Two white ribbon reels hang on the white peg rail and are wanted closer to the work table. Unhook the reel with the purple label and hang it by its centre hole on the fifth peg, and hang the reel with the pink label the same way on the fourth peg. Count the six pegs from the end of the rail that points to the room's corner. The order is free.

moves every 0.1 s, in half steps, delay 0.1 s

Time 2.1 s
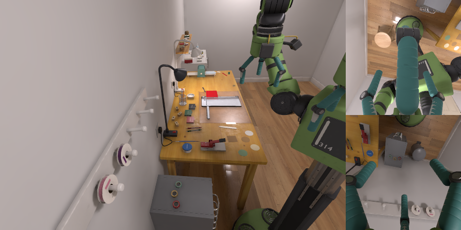C535 R567563386500600500561500421102e592536443 L578558317500600500439500579102e638528293

hold
R493504495496502499500e487506506
R483508489489504496500e466518510
R468518477475508492500e450532519
R451524466464512488500
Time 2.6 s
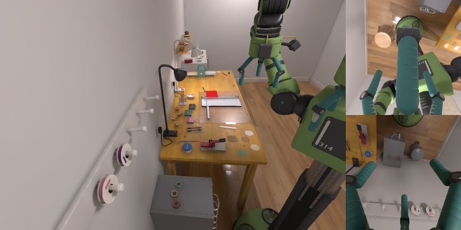C535 R565564384501600496560496420102e590537444 L578558317499600500439500579102e638528293

R434534448446518483500
R419540434433524478500
R408544423422528474500
R399544418418530472500e421626542
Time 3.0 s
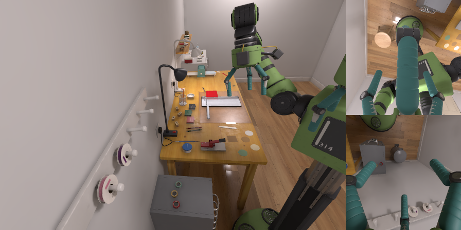C535 R551571373511590457545457422102e575552452 L578558317499600500439500579102e638528293

R402540421422528474500e429634534
R410536428430528477500e444626523
R419530434435526479500e456616515
R418530429437528480500e469594507
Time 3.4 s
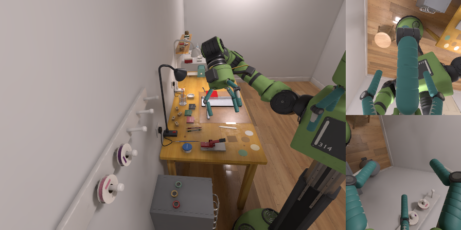C535 R536578361513564424526424441102e566570456 L577558318500600500439500579102e638528293

R412530423435528479500e478568502
R406532422438530478500
R403532425444532478500
R407530429452532479500
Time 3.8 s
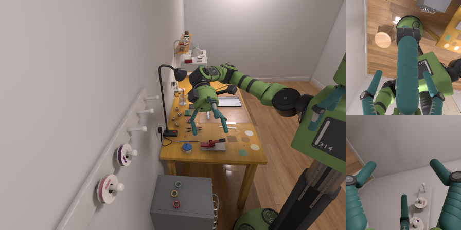C535 R521583348505528404506404472102e560584456 L578558318499600500439500579102e638528293

R412530433458532481500
R419528438460530482500
R422526441463532485500
R425526445465532484500
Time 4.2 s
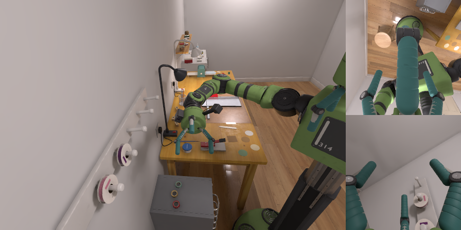C535 R506588336489503401491400498102e553595451 L578558318499600500439500579102e638528293

R427526450467534485500
R431528451469536481500
R434526455469540479500
R436522456468544477500e478568436
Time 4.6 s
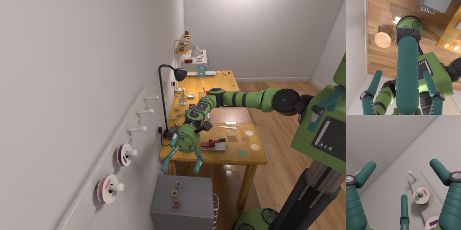C535 R493593327468485406483404521102e546609441 L578558318499600500439500579102e638528293

R437520458469548475500e476556428
R440516461468554472500
R439518463468558466500
R440520468468566462500
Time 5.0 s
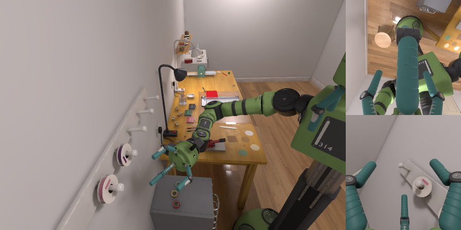C535 R482597319439476424478414545102e542621429 L578558318499600500439500579102e638528293

R438520471467570459500
R438520478468576455500
R437520484468576455500
R442518494470574456500
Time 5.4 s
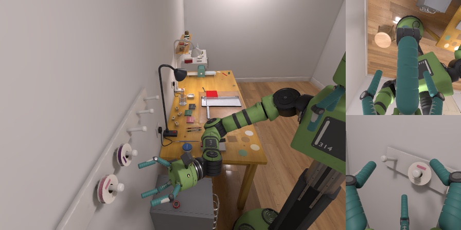C535 R470601314409484461482431570102e539630405 L578558318500600500439500579102e638528293

R447518503473568459500
R453512511477556465500
R453510516481546473500
R451508520486532482500
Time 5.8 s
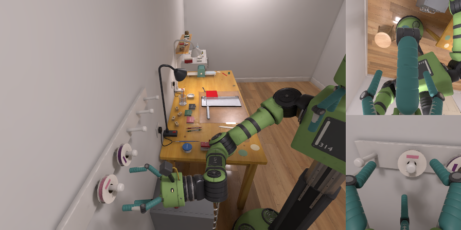C535 R461604314400504500498446584102e541628377 L578558317499600500439500579102e638528293

R450506519490522487500
R448506518494512493500
R450504517495506496500
R461504511
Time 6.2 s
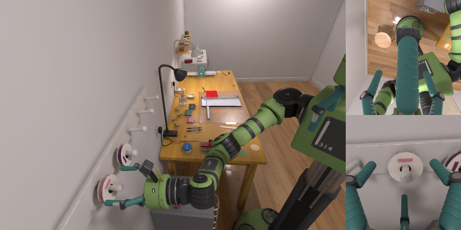C535 R452605317402512513506451587102e541622368 L578558317499600500439500579102e638528293

R476500508498498499500
R488500504
hold
hold
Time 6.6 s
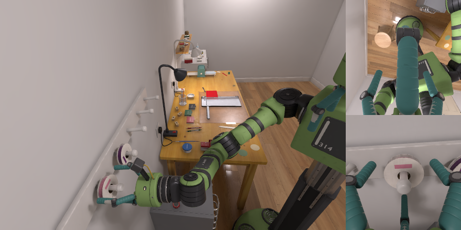C535 R447605319402513513505452588102e540619367 L578558318499600500439500579102e638528293

hold
R493502502
R486502503
R479504505
R475502503
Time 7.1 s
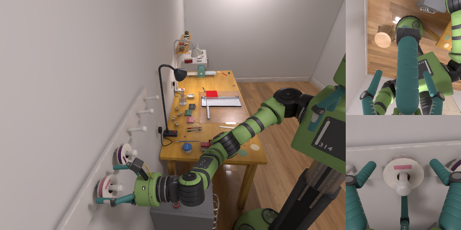C535 R446606319402513513505452588102e540619367 L578558317499600500439500579102e638528293

R477504504
R482502502
R489502500
R496500500
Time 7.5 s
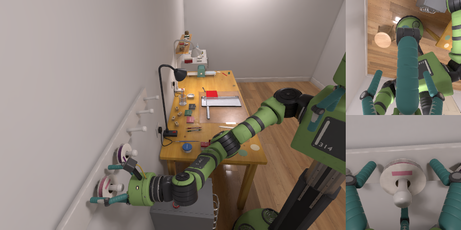C535 R442606320402513513505452588102e540617366 L578558318500600500439500579102e638528293

hold
R499500502500500500472
R500500500
R500500500
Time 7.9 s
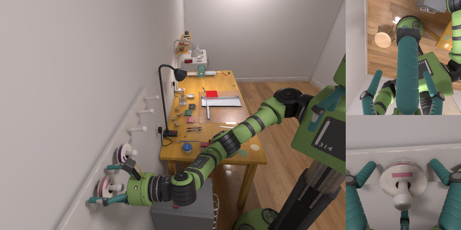C535 R442606320402513513505452588102e539616366 L578558318499600500439500579102e638528293

hold
hold
R500500500500500500497
hold
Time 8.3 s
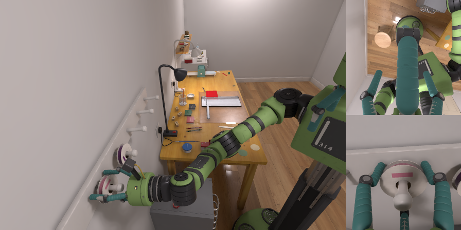C535 R442606320402513513505452588075e539616366 L578558317500600500439500579102e638528293

R500500500500500500496
R500500500500500500509
R500500500500500500490
hold
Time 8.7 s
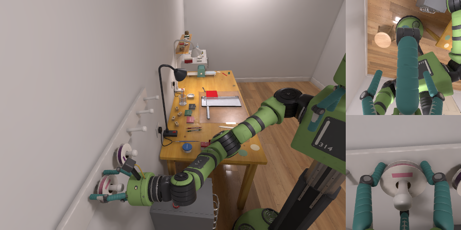C535 R442606320402513513505452588074e539616366 L578558318499600500439500579102e638528293

hold
R500500500500500500510
hold
R500502500500500500490
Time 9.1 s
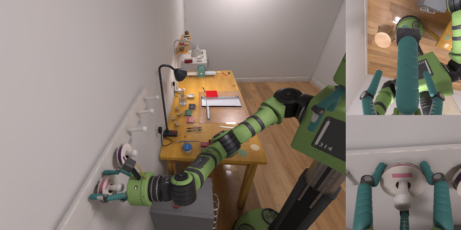C535 R442606320402513513505452588074e539616366 L578558317500600500439500579102e638528293

R500500500500500500490
R500500500
hold
R502498501
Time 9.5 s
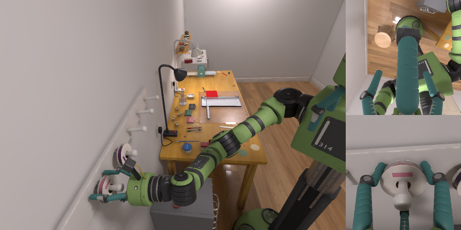C535 R442606320402513513505452588074e539616366 L578558318500600500439500579102e638528293

R503496499
hold
hold
R500500500
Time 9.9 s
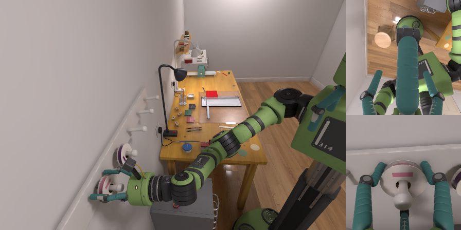C535 R442606320402513513505452588074e539616366 L578558318500600500439500579102e638528293

hold
R504496500
R511492500
R518492498
R522492498
R525496497
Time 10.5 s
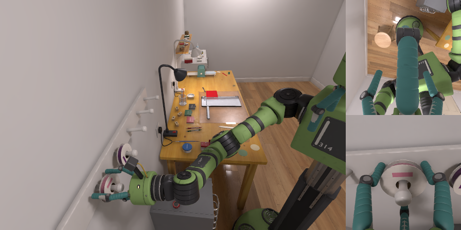C535 R444605319402513513505452588074e539617367 L578558318500600500439500579102e638528293

R527496498
R527498496
R525496497
R525496497
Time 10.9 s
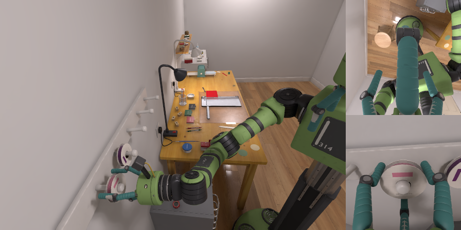C535 R449604319402513512505452588074e540619368 L578558318500600500439500579102e638528293

R527498498
R529496496
R536494495
R547494495
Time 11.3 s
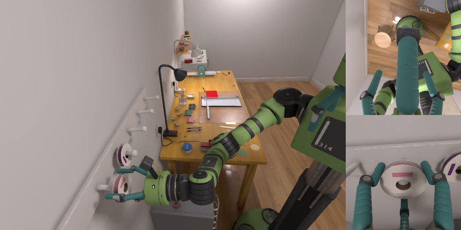C535 R454603318402513513505452588074e540622369 L578558317500600500439500579102e638528293

R558494499
R555494517
R544494541
R527498569
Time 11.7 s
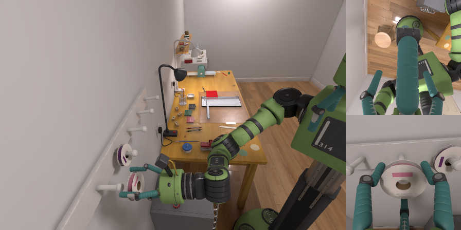C535 R464602319402512512505452588074e541625370 L578558317500600500439500579102e638528293

R514500591
R507502612
R508502623
R510500628
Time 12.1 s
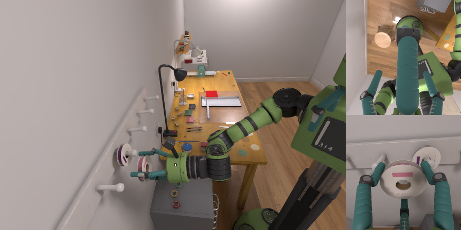C535 R467602335402513512505452588074e540630384 L578558317500600500439500579102e638528293

R512500629
R511500631
R510500628499502502500e522504620
R510500618
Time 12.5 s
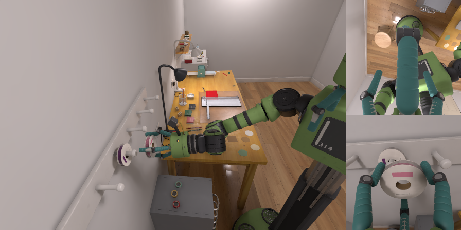C535 R469603358402512512505452588074e541633405 L578558317500600500439500579102e638528293

R505500603
R494500581
R480502561
R475504537
